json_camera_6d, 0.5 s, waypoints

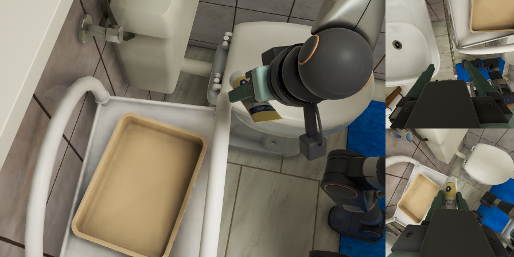R 84 -52 614, -23 4 97, 96 -14 23, 33. L -9 254 430, 0 41 91, 28 -88 39, 80. Camera 1511, 0 -41 -91
{"right": {"position": [0.084, -0.052, 0.614], "rotation": [-0.145, -0.989, 0.010, 0.962, -0.139, 0.233], "gripper": 0.033}, "left": {"position": [-0.009, 0.254, 0.430], "rotation": [-0.960, -0.255, 0.116, 0.280, -0.878, 0.389], "gripper": 0.080}}

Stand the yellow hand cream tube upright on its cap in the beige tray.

{"right": {"position": [0.017, -0.060, 0.612], "rotation": [0.051, -0.947, 0.316, 0.986, 0.098, 0.136], "gripper": 0.029}, "left": {"position": [-0.009, 0.254, 0.430], "rotation": [-0.960, -0.255, 0.116, 0.280, -0.878, 0.389], "gripper": 0.080}}
